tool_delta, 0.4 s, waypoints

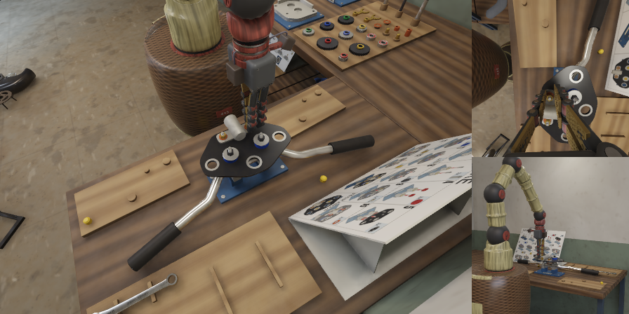R 9 433 415, -1 100 0, 54 0 -84, 18. Camera 1422, -6 82 57, 100 7 0

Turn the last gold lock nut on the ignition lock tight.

R496493500500500414500
